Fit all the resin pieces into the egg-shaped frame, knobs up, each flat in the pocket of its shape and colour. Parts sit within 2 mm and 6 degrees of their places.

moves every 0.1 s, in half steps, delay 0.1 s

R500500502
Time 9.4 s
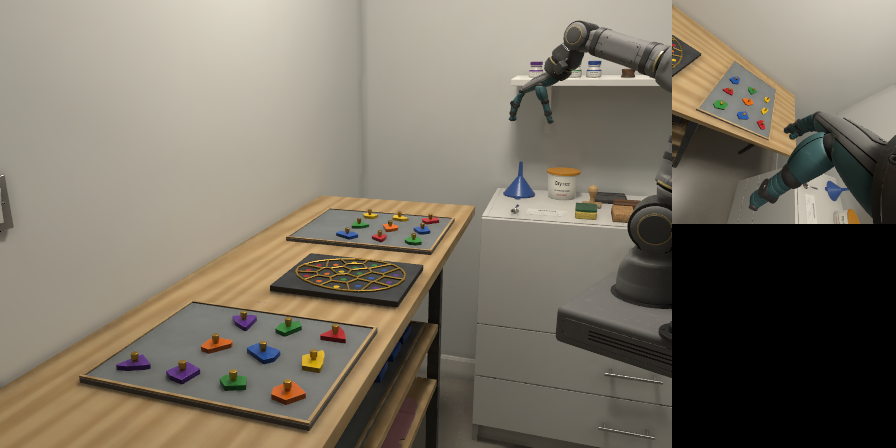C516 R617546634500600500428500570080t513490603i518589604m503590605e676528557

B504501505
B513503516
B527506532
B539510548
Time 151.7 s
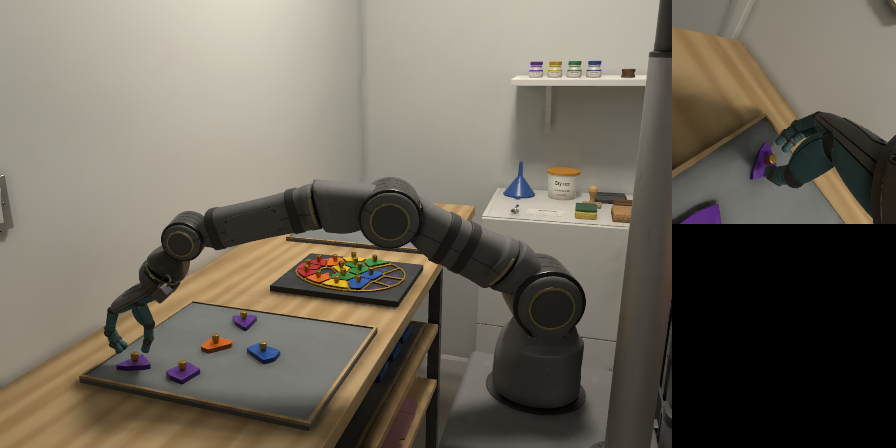C516 R415617479500600500402500518026t513520604i520558605m505559605e519559471

R502514502t500503500i500496500m500495500
R500508502t500503500i500496500m500495500
R500504502t500503500i500495500m500495500
Rt500503500i500495500m500495500
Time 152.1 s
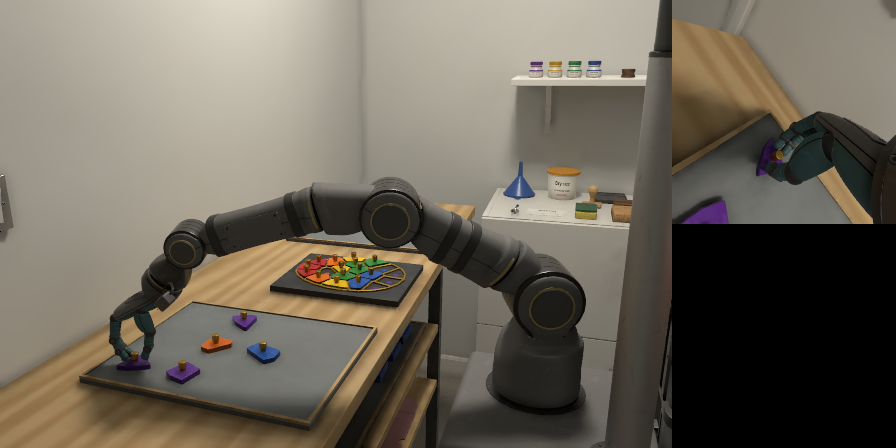C516 R416620479500600500402500518018t513524604i520554605m505553605e519559471

Rt500503500i500495500m500495500
Rt500504500i500495500m500494500
Rt500504500i500495500m500494500
Rt499500500i500495500m500494499
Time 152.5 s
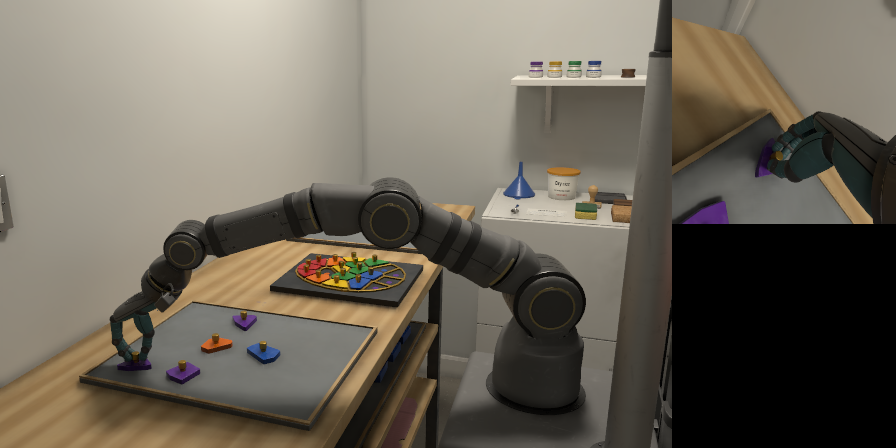C516 R416620479500600500402500518008t513527604i520548605m505547606e519560471

Rt500502499i500499499m500498498
R500496502t501507498i499498499m500498498
R500484502t501513496i499497498m499497497
R502470502m499496498
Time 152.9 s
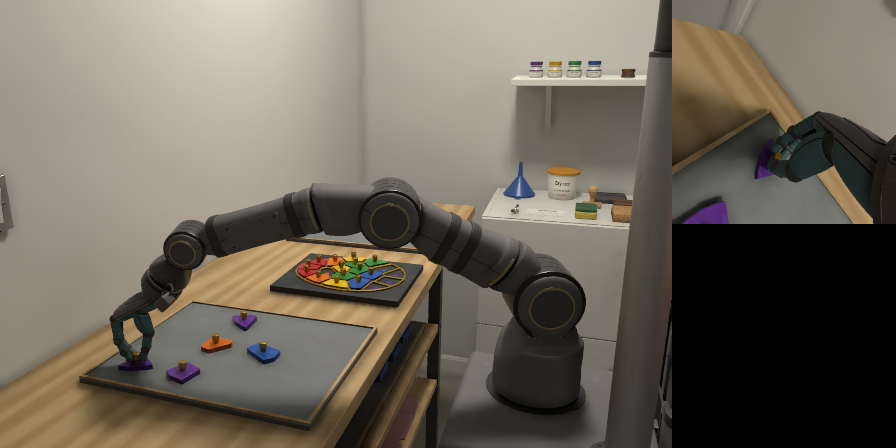C516 R416620479500600500402500518006t513527604i520546605m506545605e519560471

R509452507498498500500i499495498m499495498
R522440516500498498500i499494498m500495498
R550448539502496498500t500506499i499496499m500497499
R580466560502494496500
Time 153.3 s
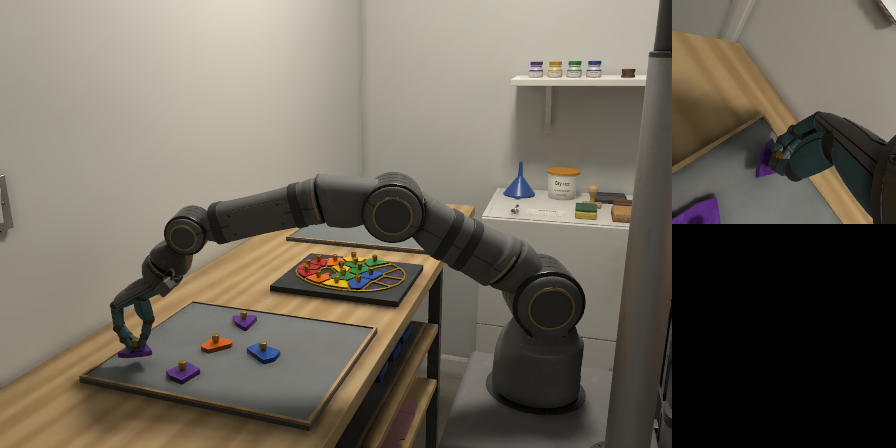C516 R417613480500600500401500517004t513529604i520547605m505545605e521557472

R607484580502492496500
R620494588503490494500t501508497i499495498m500496498
R626498594503490494500t501509497
R628500596503490494500t501510497i499494498m500495498
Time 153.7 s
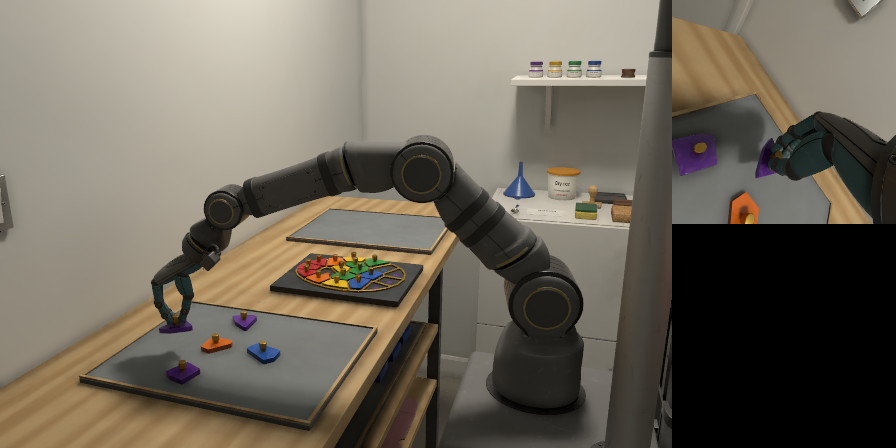C516 R436608495502600502401502512004t513529604i520547605m505545605e537540479

R628498596503490494500
R628500596503490492500
R628500596503490492500
R628500596503490492500
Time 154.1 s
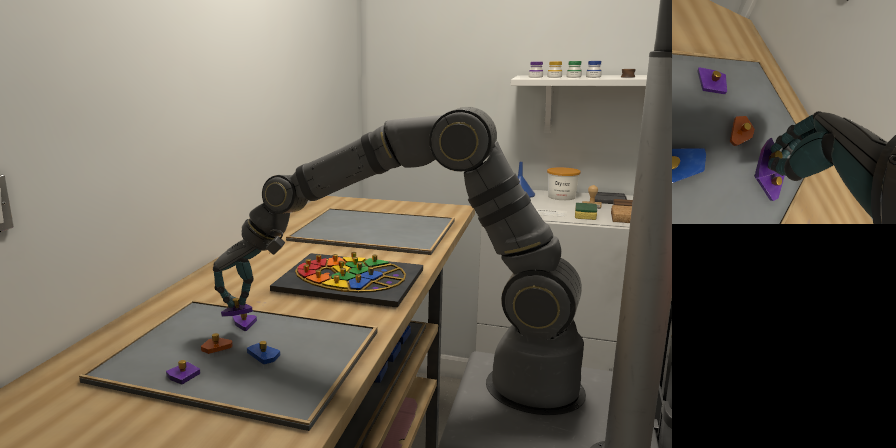C516 R456608509505600505400505507004t513529604i520547606m505545605e549534483

R628498596503490492500
R626498596503490492500
R626500596501488492500
R626500596501488492500
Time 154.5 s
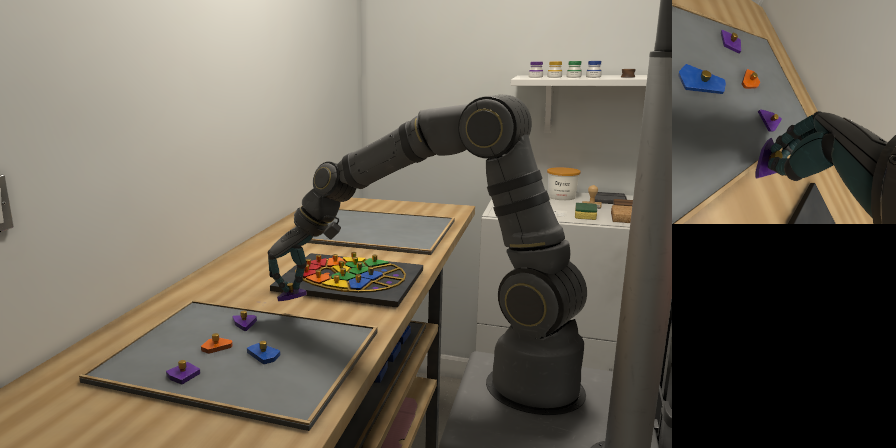C516 R481608528509599508400509500004t513529604i520547606m505545605e561530484

R628500596501490492500
R626500594503490494500
R620510588503492494500
R607518580503492494500
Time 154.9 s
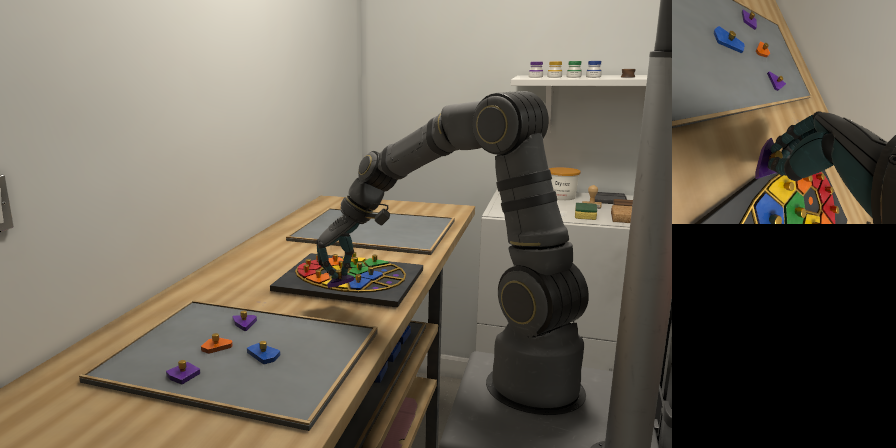C516 R501608543512599509401513494004t513529604i520547606m505545605e565529485

R576526559501494494500
R546524538
R520520516
R507512507
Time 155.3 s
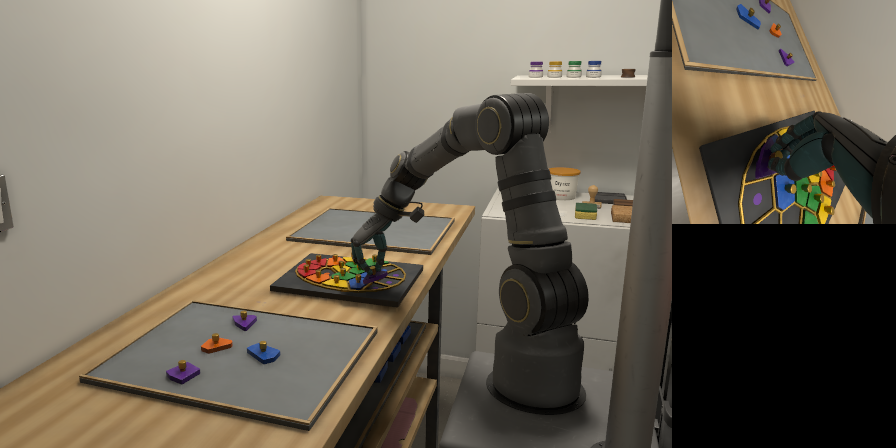C516 R517612554515598511402516490004t513529604i520547606m505545605e566531490

hold
hold
hold
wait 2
R498500498
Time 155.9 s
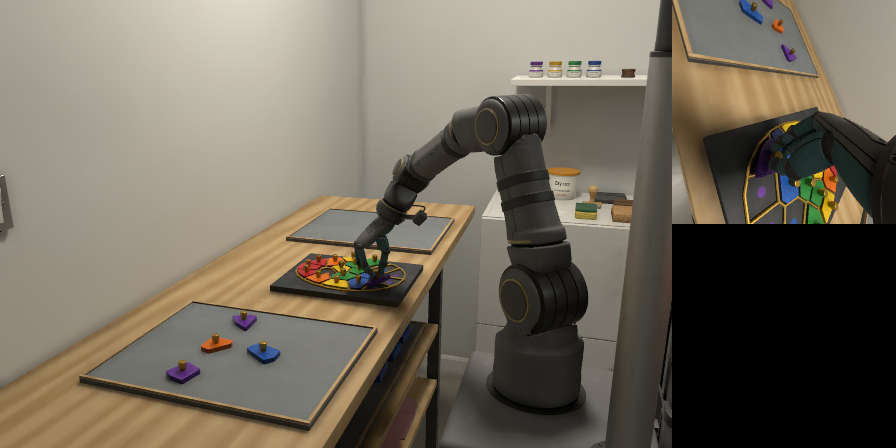C516 R518614555515598511402516490004t513529604i520547606m505545605e566531491

hold
R498500498
hold
hold
R498504500502504500500
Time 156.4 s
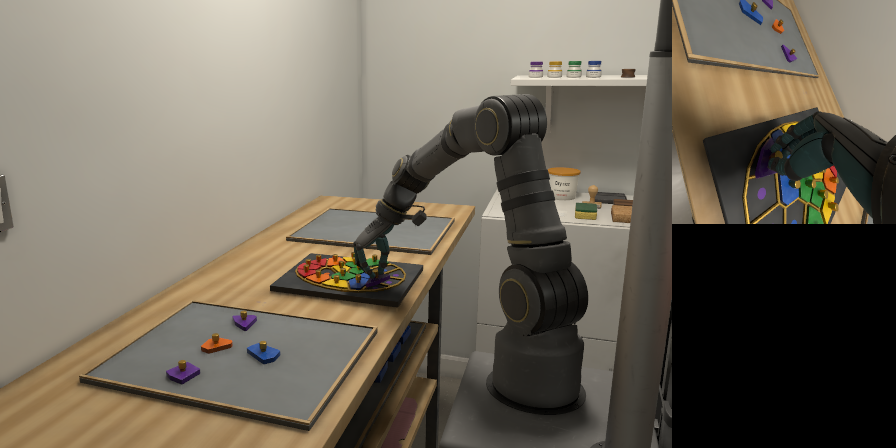C516 R517614555515598511402516490004t513529604i520547606m505545605e566531491

R496510500504506500500
R496512498
R496510498
R494506499500500502500t502510497i498493497m500496498
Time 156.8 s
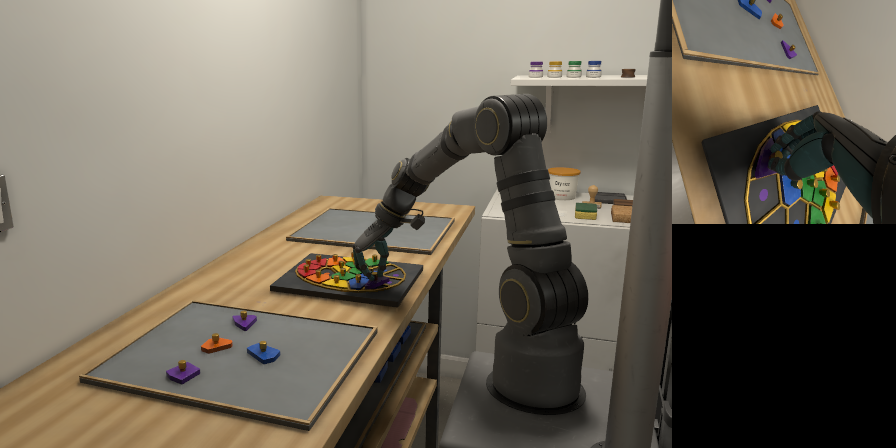C516 R517615555516598512402516493004t513529604i520547606m505545605e566531491

R494504497496500504500
R496506498491500511500
R502508502486500520500t501509497i499495498m499497499
R507510505485500526500t501508497m499498499
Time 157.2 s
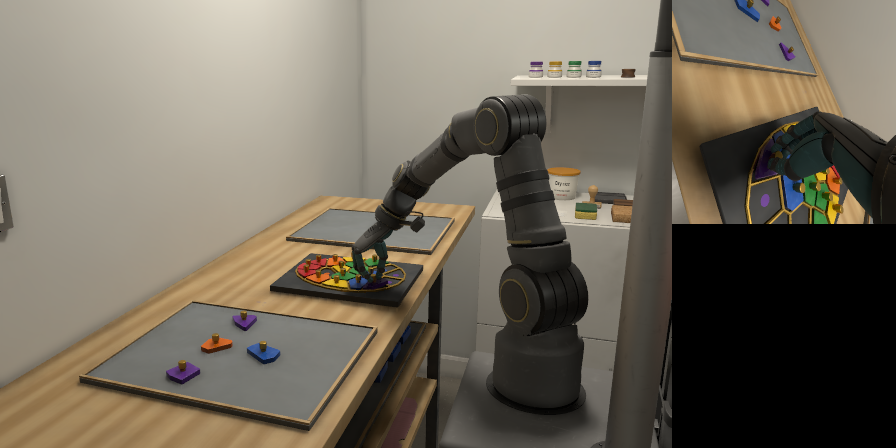C516 R516616555510599508401510493004t513528604i520546605m506544605e566531492

R507510505485500526500t501509497
R504506504490500517500t502511497
R502504502i498495498m500497499
R500502500498500502500
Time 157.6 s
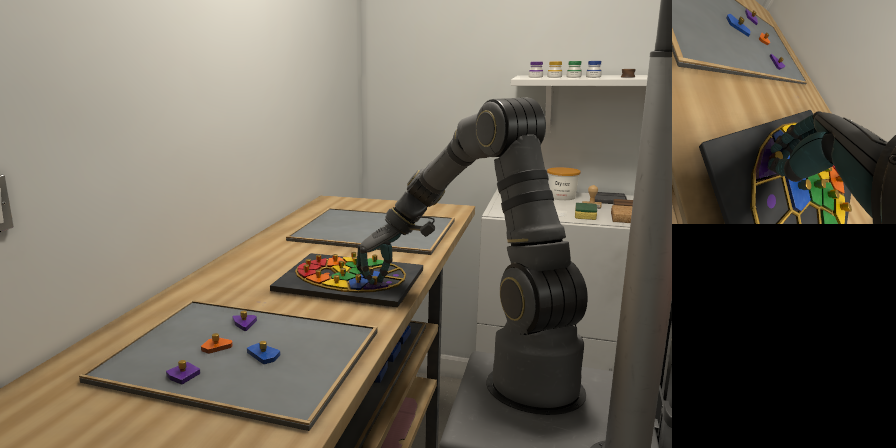C516 R517618555498600501400498492004t513528604i520546605m505544605e567533496

hold
hold
R498500498t501508498i499496499m500498499
Rt500503499i500499499m500499499
R498498498t500499500i500501500m500501500
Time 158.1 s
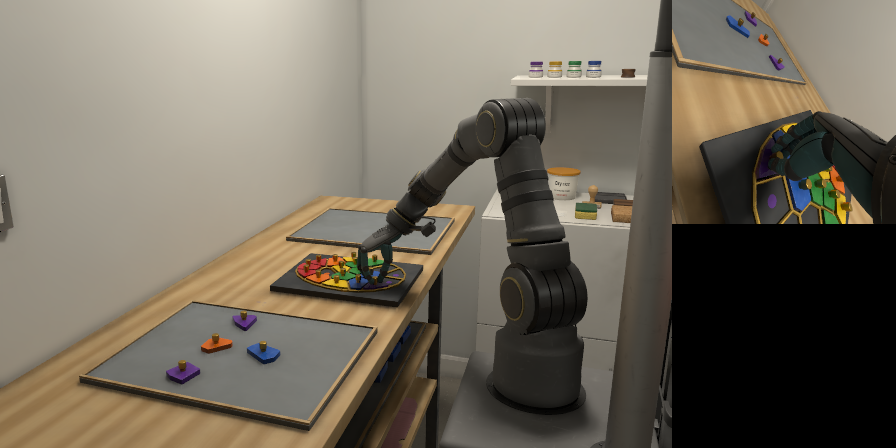C516 R517618555498600501400498493004t513528604i519546605m505545605e567533496

R498496500t500499500m500501500
R500492500t501498500i500502500m500502500
R500486500t501498500i500503500m500503500
R498476498t500495500i500507500m500508500
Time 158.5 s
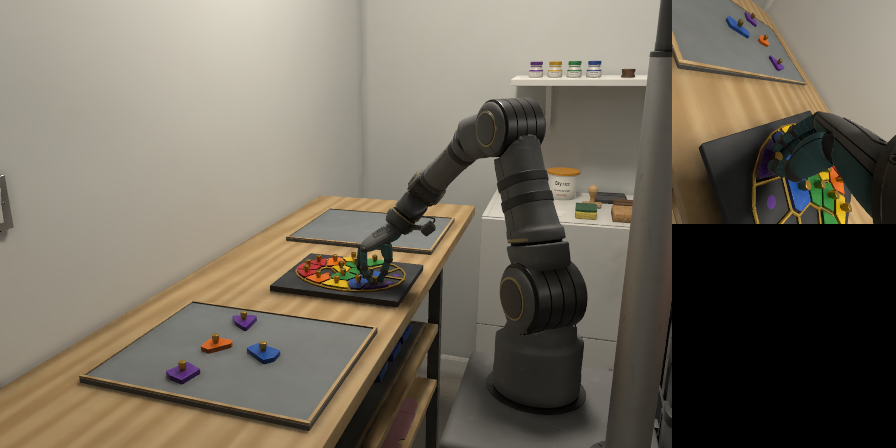C516 R517617555498600501400498492009t513526605i519548605m505546605e568533495

R493468495t500490500i500512500m500514500
R479472474i500511500m500513500
R461480448500498500500t500495500
R435490414500496498500
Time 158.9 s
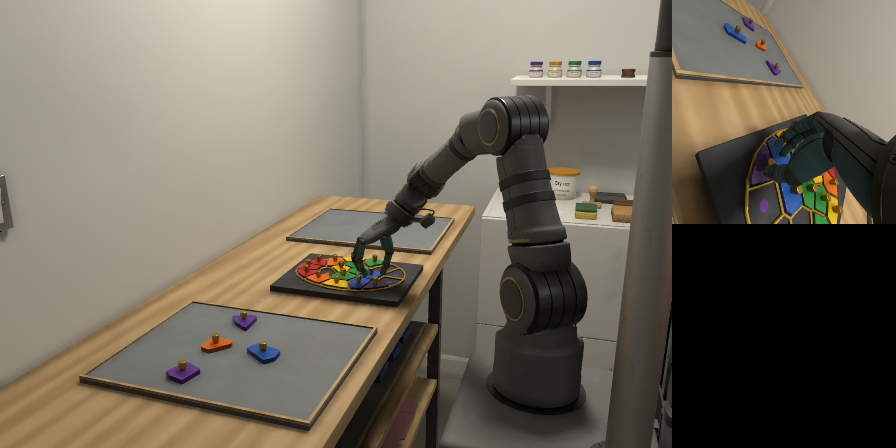C516 R515612553498600501400498493030t513517605i519560605m505560605e568531491

R416496390498494498500
R405500373498494498500
R402500367498494498500
R402500367500494500500
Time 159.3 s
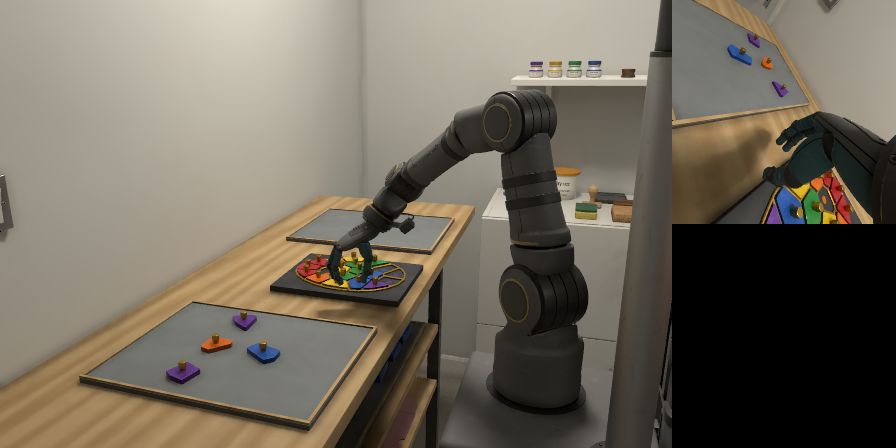C516 R501612533499600500401499489033t513516605i519562605m505562605e568528482

R404500369500494500500
R404500369500494500500
R402500369498494498500
R405506371498494500500
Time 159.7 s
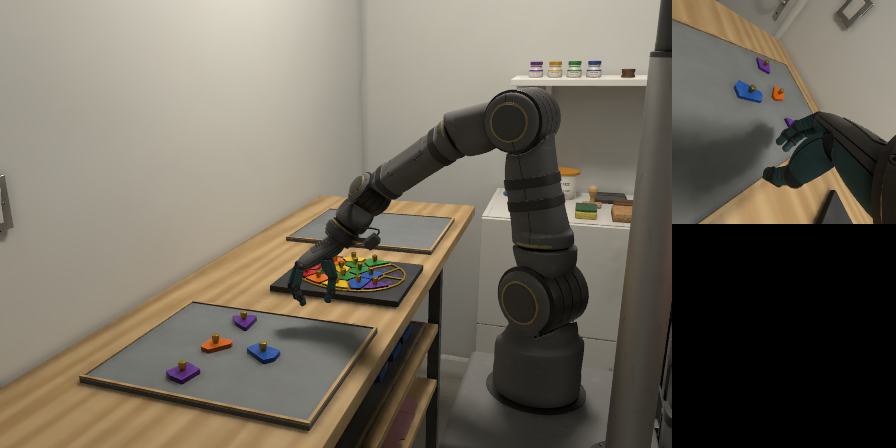C516 R484612509500600501401500486033t513516605i519562605m505562605e566528477

R412512380498494500500
R430516407
R451518437
R475514470
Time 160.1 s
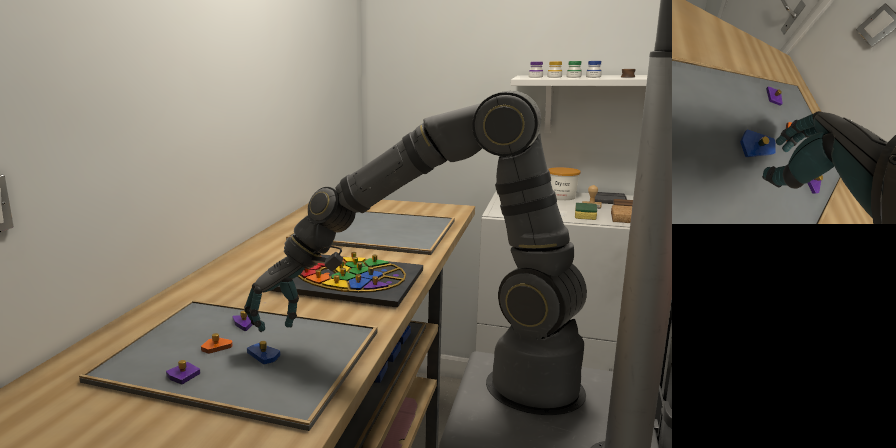C516 R470613491500600500401500483033t513516605i519562605m505562605e561529478

R491508489
hold
hold
hold
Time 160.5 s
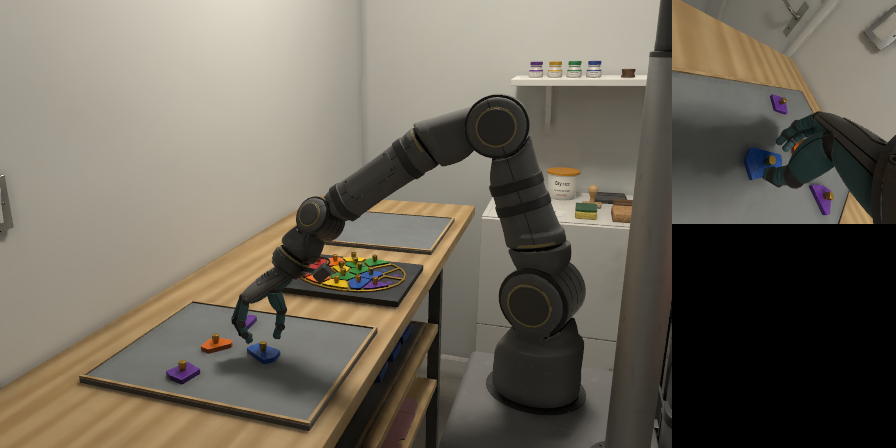C516 R467615487500600500401500483033t513516605i519562605m505562605e558529479

hold
hold
R500500502
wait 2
R500508502t500506500i501496500m500495500
R500516502
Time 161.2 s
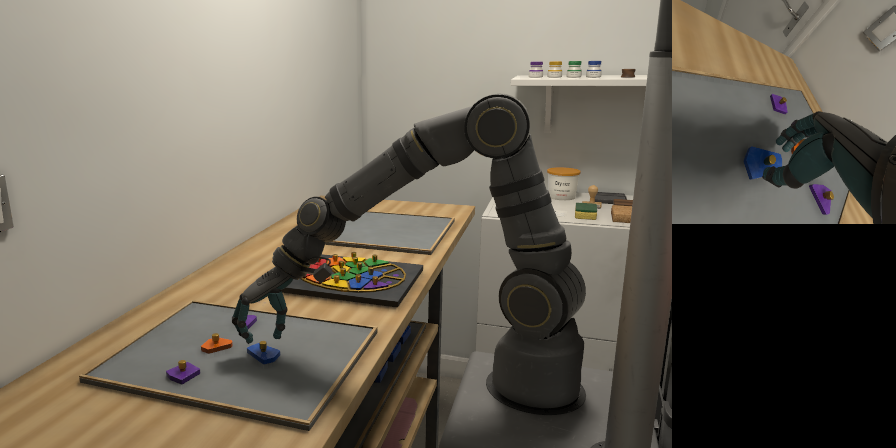C516 R467615487500600500401500483033t513516605i520562605m505562605e559529479

R500520502t500506500i500496500m500495500
R500520502t500505500i500495500m500495500
R500514502t500505500m500495500
R500510502t500504500i500495500m500495500
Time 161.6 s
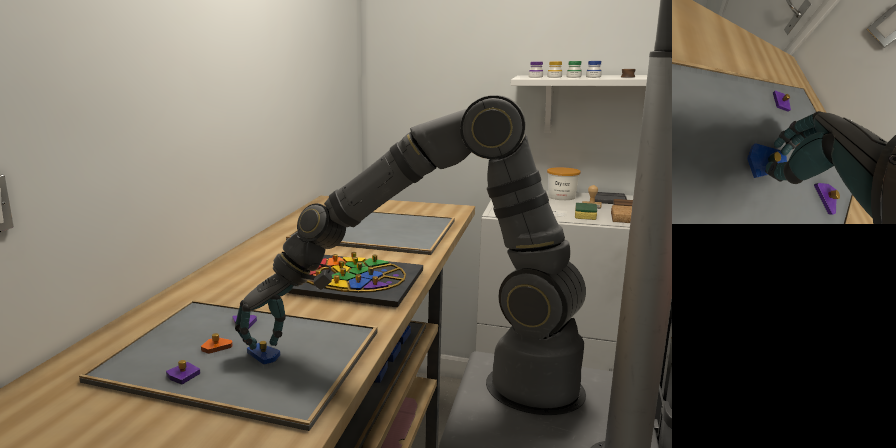C516 R467619487500600500401500483019t513524605i520556605m505555605e557530480

Rt500505500i500495500m500495500
Rt500505500i500495500m500495500
Rt500505500i500495500m500495500
Ri500495500m500495500
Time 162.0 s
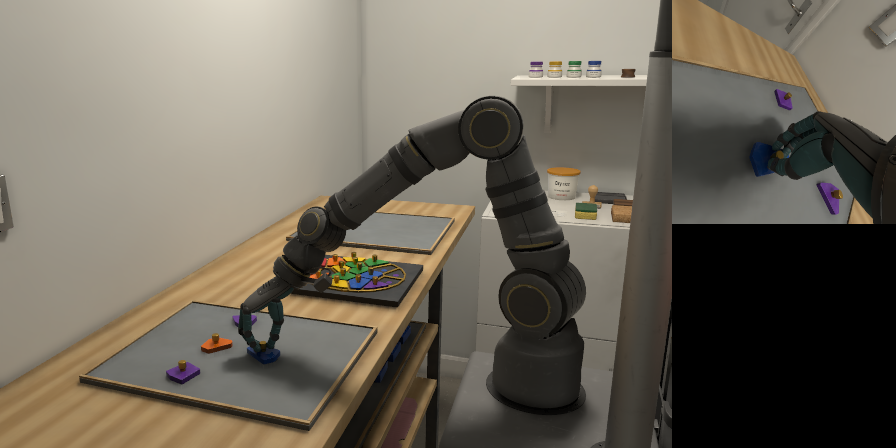C516 R467620487500600500401500483008t513529605i520550605m505549606e557530480

Rt500500499i500495500m500500499
Rt500504499i499499500m500498499
Rt500509497i499498499m500496498
R500496500t501511497m500495498
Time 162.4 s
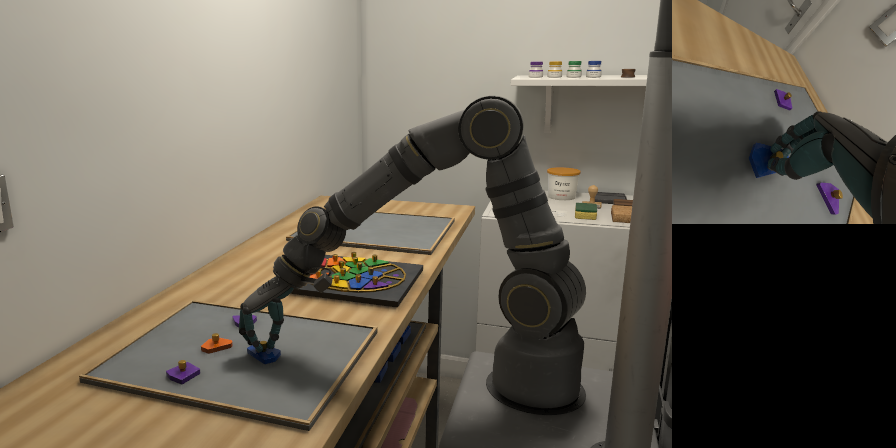C516 R467620487500600500401500483006t513529605i520547606m505548606e557530480

R500486500i499497498
R500470502
R505452510500504500500t500508498
R512440523500510500500
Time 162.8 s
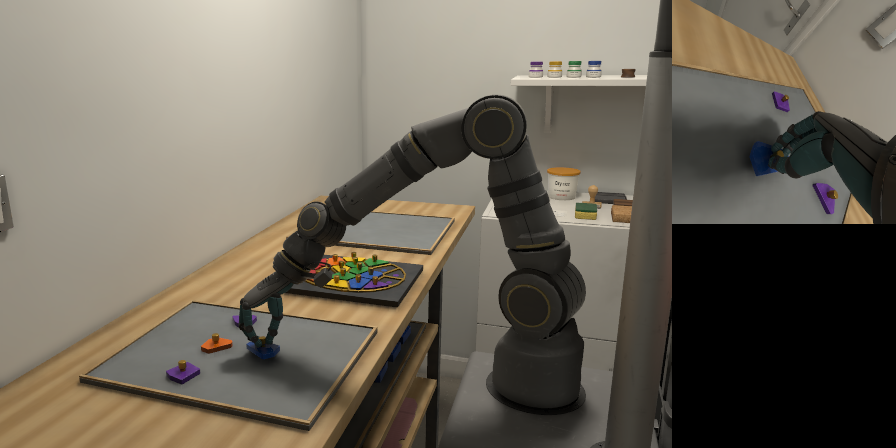C516 R467617487500600500401500483005t513531605i520548605m505548606e558530479

R532448553498528500500
R549466586496544500500
R566486612494560501500
R575496627492566501500
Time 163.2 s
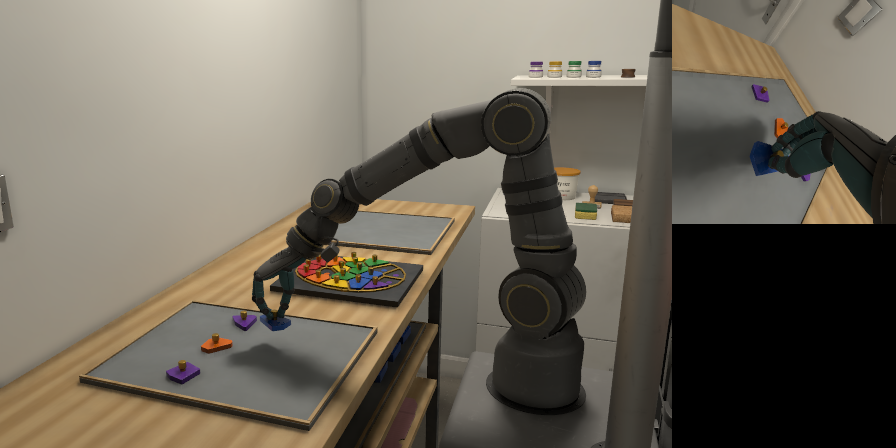C516 R475608500499600498400499507005t513530605i520548605m505548606e566527474

R580500633492570499500t500509497i499496499m500495498
R582500634492572499500t500511496m500494497
R580500635492572497500t501512496i499495498
R580500635492572497500m499493497
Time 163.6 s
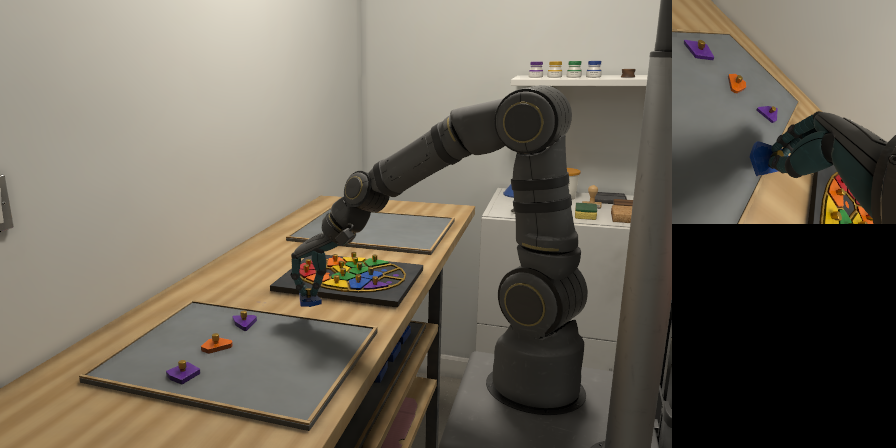C516 R487608520497600493410500543004t513531605i520548605m506548606e570527473

R580500637491572495500
R580502637491572495500t500511496
R580500637491572493500
R580502637491572493500
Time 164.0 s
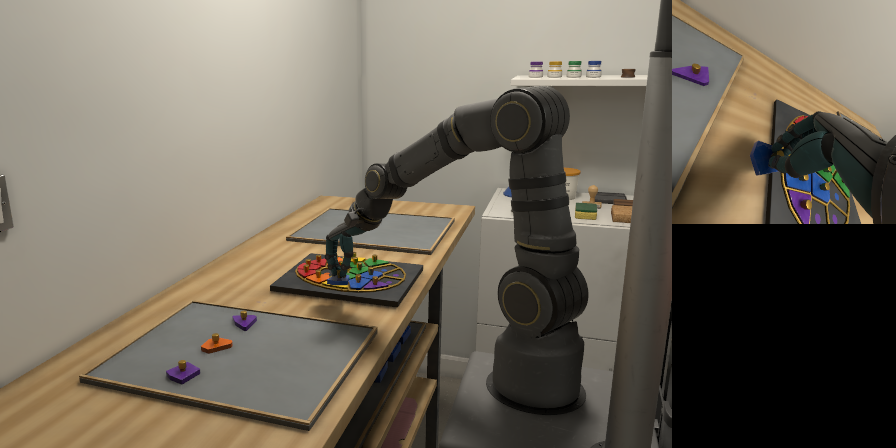C516 R503608547496599488441507581004t513531605i520548605m505548606e568527479

R580500637491572493500
R580502635491572491500
R575510627491568491500
R568520614493560491500
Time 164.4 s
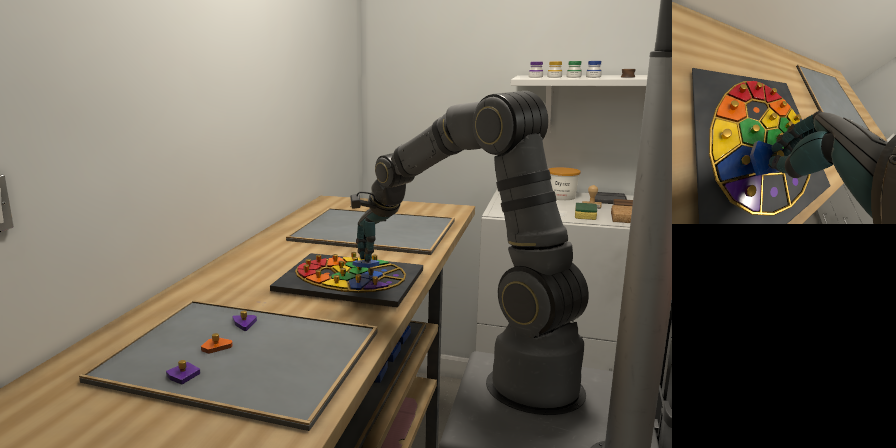C516 R517609570494598484481515597004t513531604i520548605m505548606e563531489

R549526584495544492500
R530526553498528496500
R511520525
R503512510t500509497i499496499m500494498
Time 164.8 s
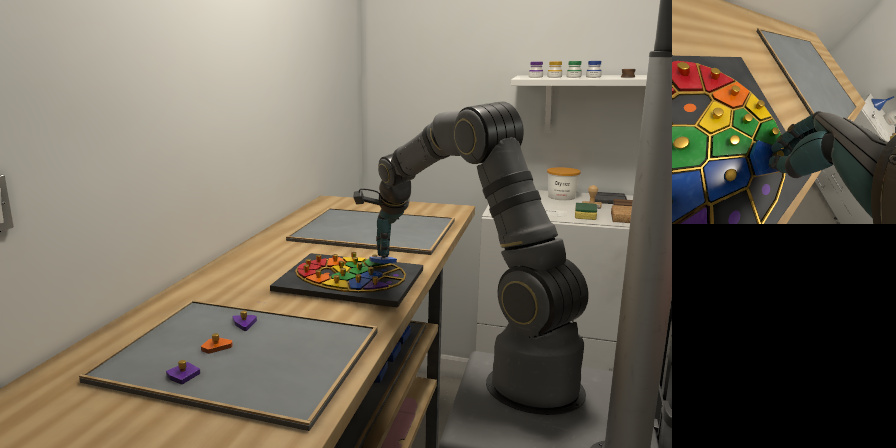C516 R524613581493598482502518598004t513531604i520548605m505548606e559535496

Rt500507498m500495498
hold
hold
Ri500497499
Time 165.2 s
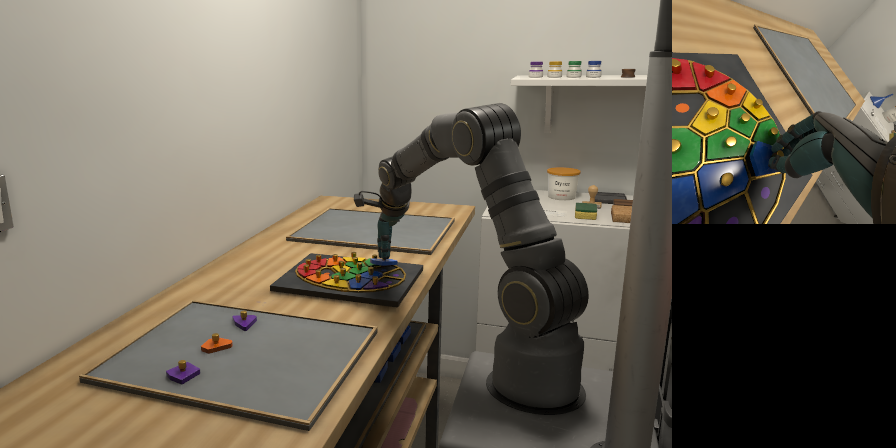C516 R524614582493598483503518598005t513530605i520548605m505548606e558535497

hold
R498500498
hold
hold
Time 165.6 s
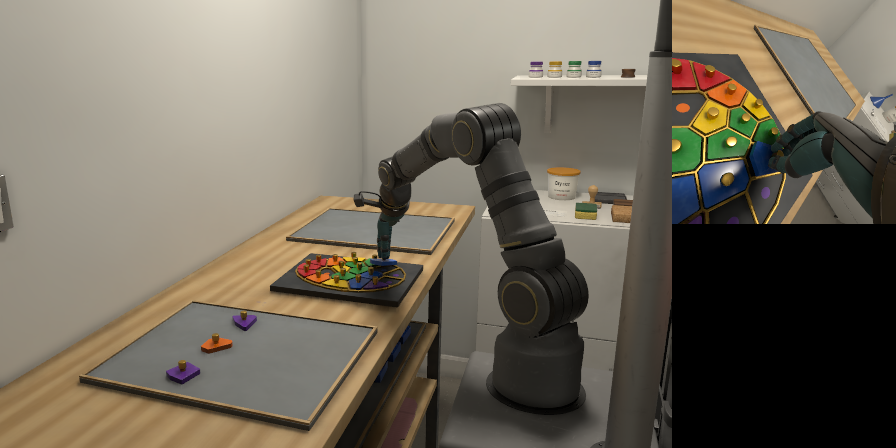C516 R524614582493598483503518598005t513530605i520548605m505548606e558535497

R500500500
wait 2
R500506500498498498500
R500510500498498496500
R500512502
R500510502
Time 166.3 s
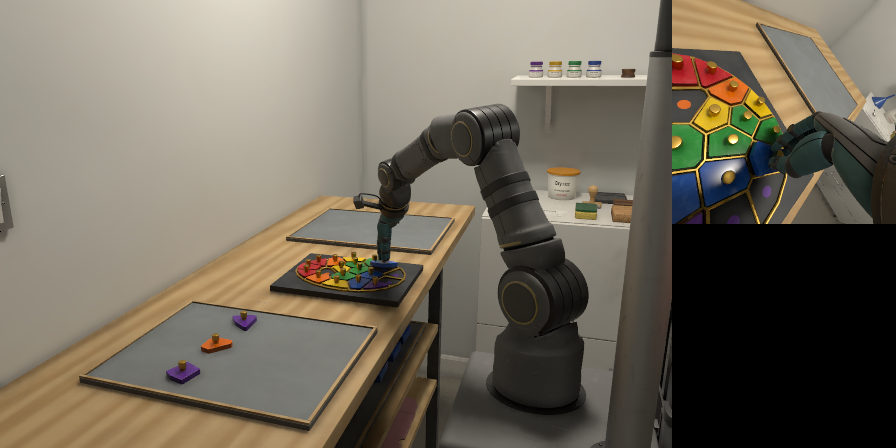C516 R524615582495598481502519598005t513530605i520548605m505548606e558536498

R500506504502498500500
R503504506504500498500
R500504504514500495500
R500508498523500492500
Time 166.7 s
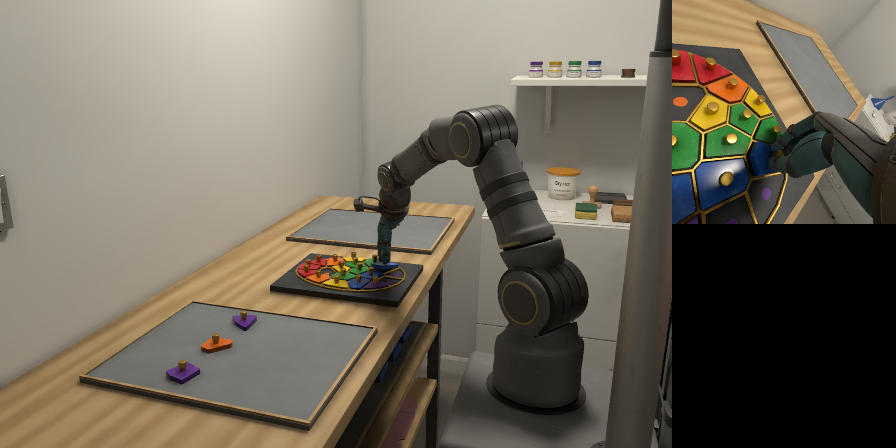C516 R524616583496599484502516599005t513530605i520548605m505547606e557536497

R497510492529500491500
R497510490527500491500t499510497i499497499
R497508494519500494500t499511496i499496499
Rt499510497i499497499
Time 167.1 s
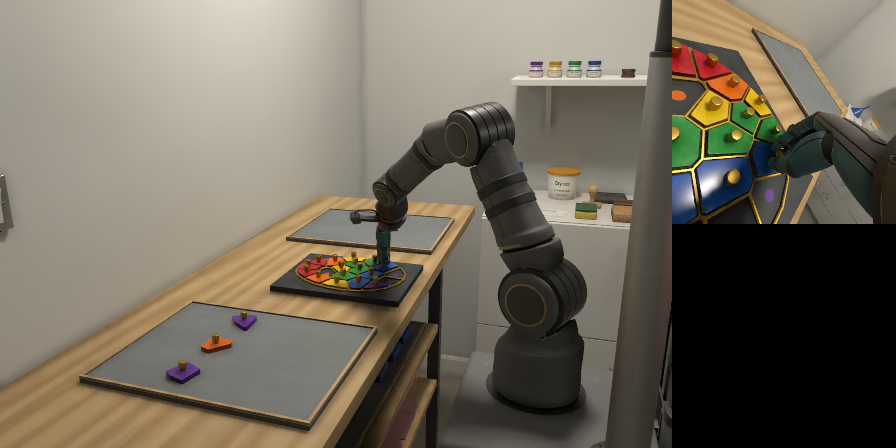C516 R524618582501600500502500600004t513530605i520548605m505547605e554534492

hold
Ri499496499
Rt500511496m500495497
Rt500509497m500496498
Rt500503499i500499499m500499499
R500500500t500499500i500501500m500501500
R500498500t500499500i500502500m500501500
R500496500t500498500i500502500m500502500
R500492502t500497500i500503500m500502500
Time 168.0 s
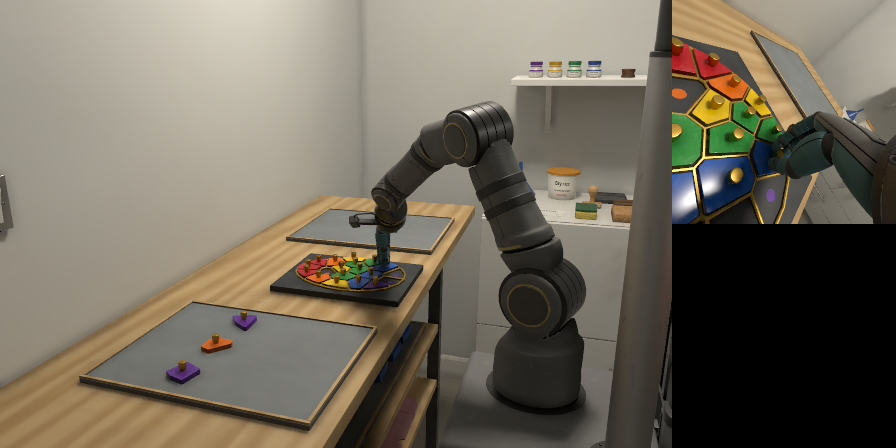C516 R524618581502600502502498600007t513529605i520549606m505549605e554534491

R500486502t500495500i500506500m500506500
R498476500t500490500i500510500m500511500
R493468495t500490500i500510500m500511500
R477472476
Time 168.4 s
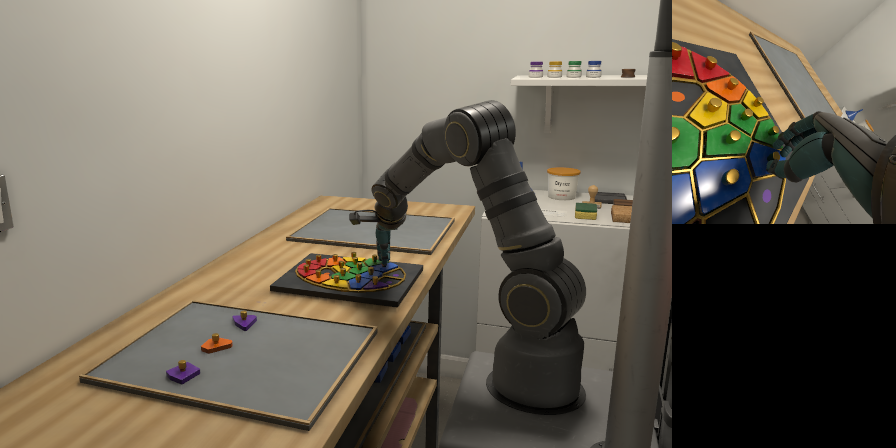C516 R524615582502600502502498600023t513522605i520557605m505557605e555533490

R457480456
R432490428498500500500
R414496408
R403498395498498500500
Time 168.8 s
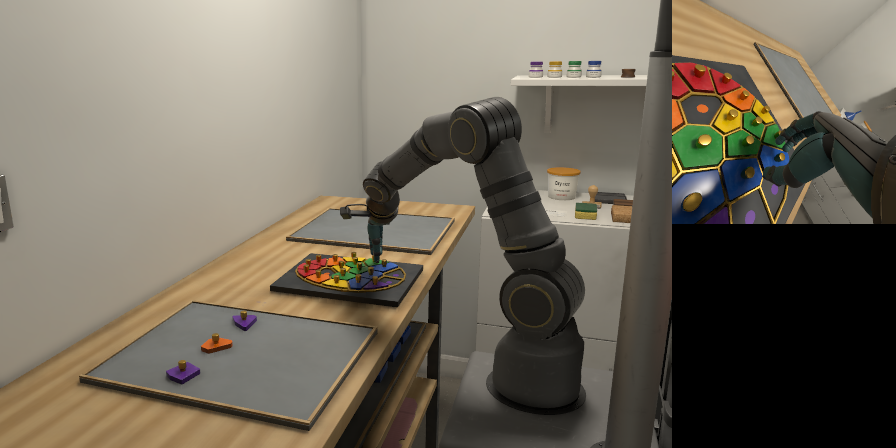C516 R518612575502600502502498600032t513517605i520562605m505562605e556532487

R400500389
R398500390m501500500
R398500390
R398500390
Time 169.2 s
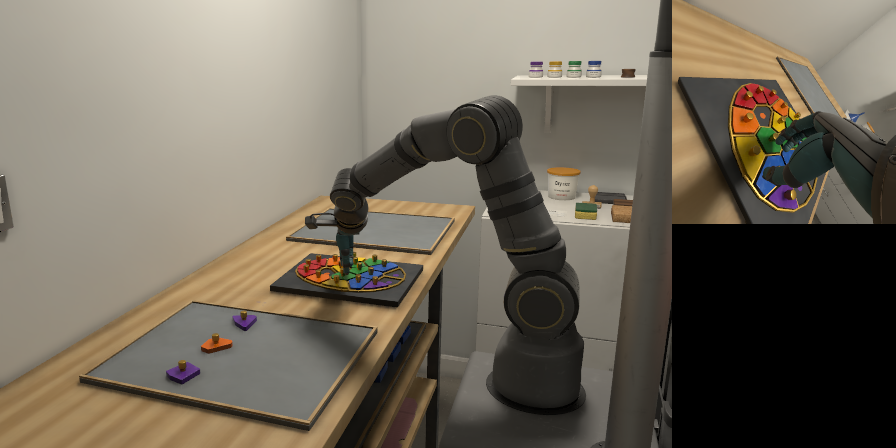C516 R500611556501600501502499600033t513516605i520562605m505562605e554531480

R398500390e470510483
R400500389498498502500
R400502389
R398500390
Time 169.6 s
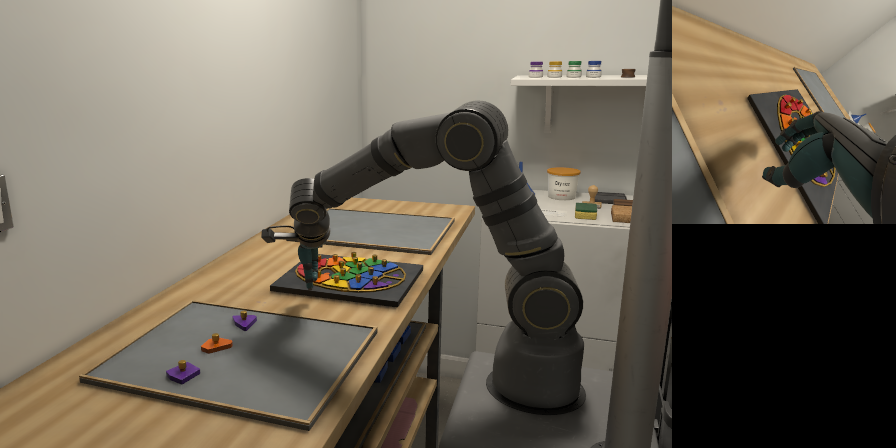C516 R480611533501600501501499600033t513516605i520562605m506562605e547534476

R398500390
R398500390
R401502391498498500500
R403508393
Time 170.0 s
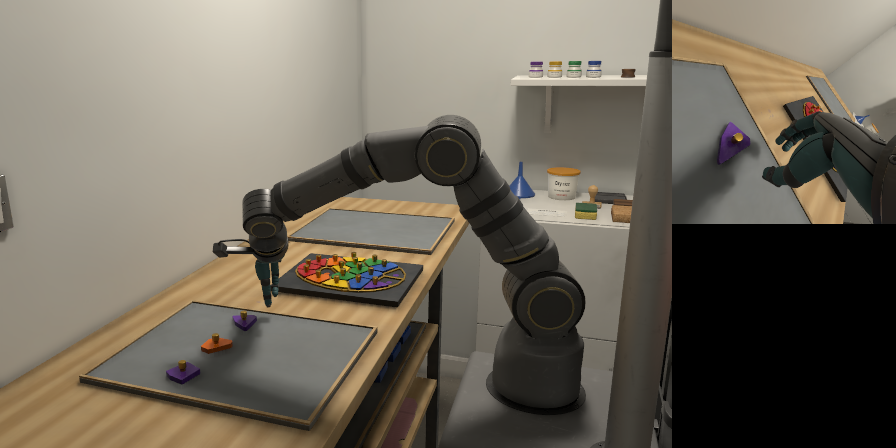C516 R462611513501600501501499600033t513516605i520562605m506562605e536540471

R410514403
R430518423
R453518449
R477514474
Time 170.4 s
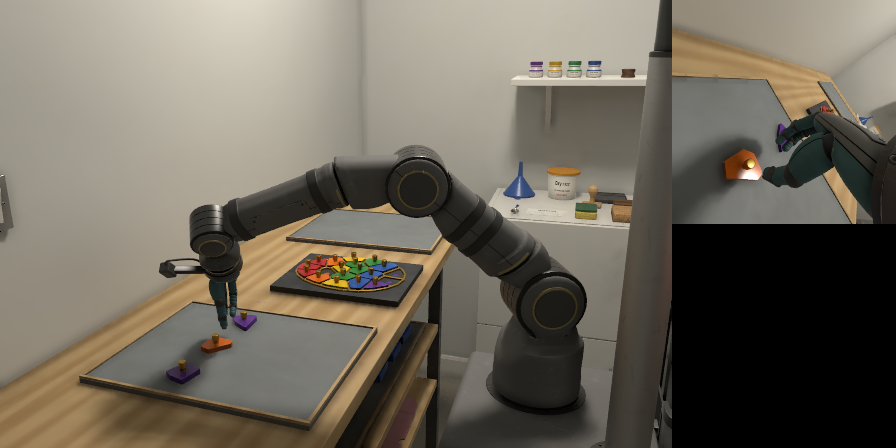C516 R447614497501600500500500600033t513516605i520562605m506562605e526550467

R491508493
hold
R500500502
R500500502500500502500
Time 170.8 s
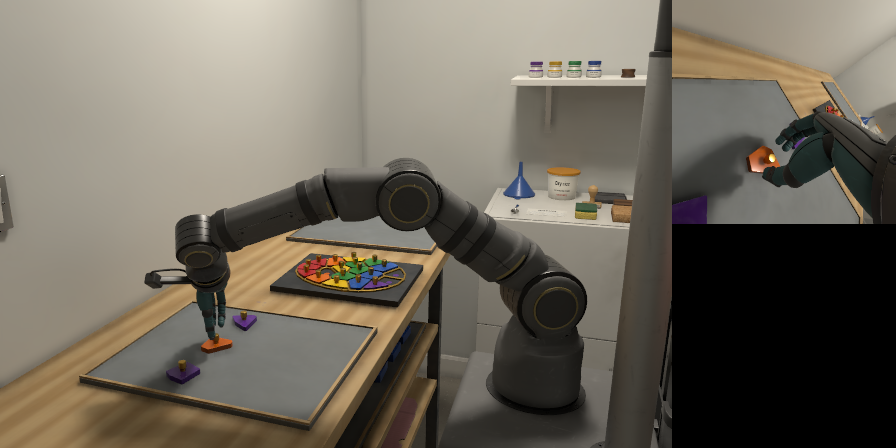C516 R445615495501600500500500600033t513516605i520562605m506562605e525551466

hold
hold
R502508502t500504500i500497500m500497500
R502516502t500506500i500494500m500495500
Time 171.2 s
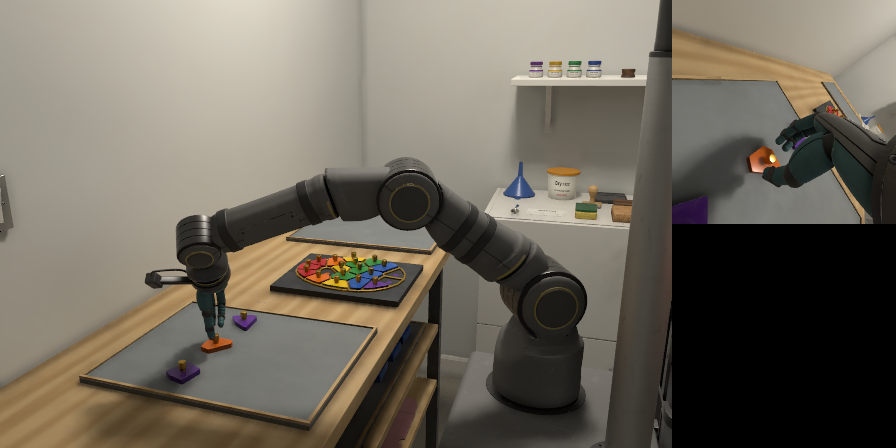C516 R445615495500600500500500600033t513516605i520562605m506562605e525551466

R502520502t500506500m500495500
R500518502t500505500i500494500m500494500
R500514502t500505500i500494500m500494500
R500510502t500505500i500494500m500494500
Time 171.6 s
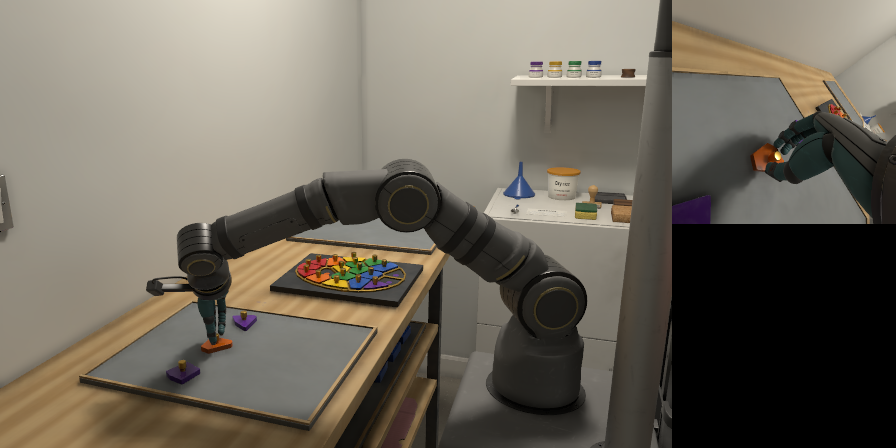C516 R445619495500600500500500600017t513524605i520554606m506554606e524552466

Rt500505500i500494500m500494500
Rt500505500i499494500m500494500
Rt500505500i499494500m500494500
Rt499501500i500493500m500498500
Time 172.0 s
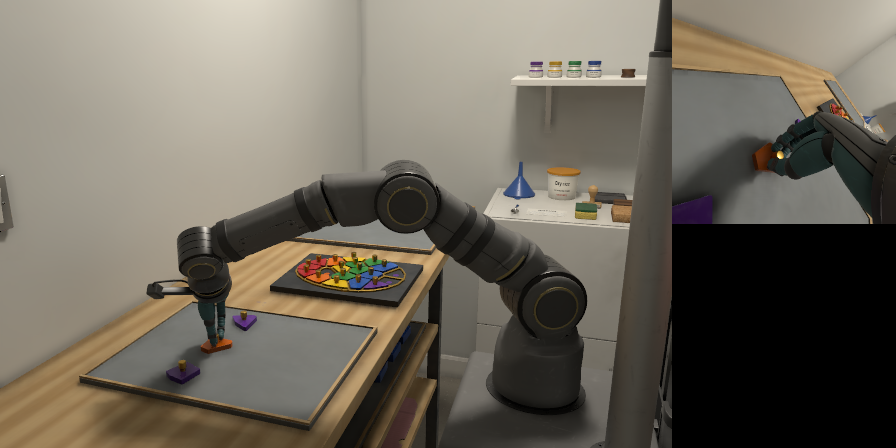C516 R445620495500600500500500600007t513528605i520548606m506548606e524552466

Rt500505498i500498498m499498498
R500500500t500510497i499497498m499496498
Rt501514495i498497498m499495497
R500492500t501512496
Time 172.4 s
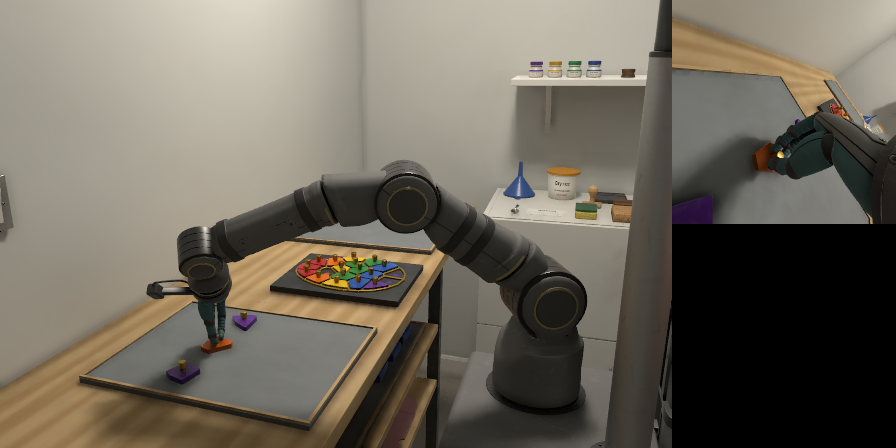C516 R445620495500600500500500600005t513529605i520546605m505548606e524552466

R500478502i499494498m500494497
R503458506498498500500
R508442515498494500500
R520442538498482500500
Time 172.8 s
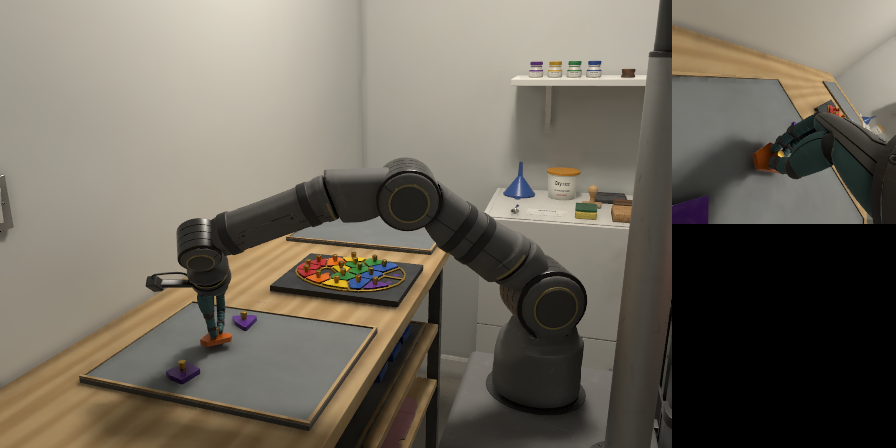C516 R445615495500600500499500600004t513530604i521546605m505548605e525551466

R539458570496466500500
R556476601494452503500
R569490622490442503500
R574496631490436505500
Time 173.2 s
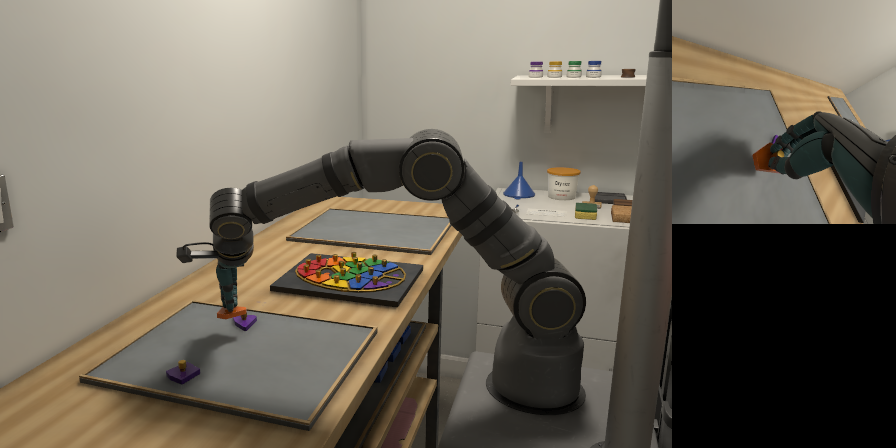C516 R454609510499600496473504596004t513530604i521546605m506548605e538539473

R576498635491434507500
R576498635491434507500
R574500635493434507500
R574500635493434509500
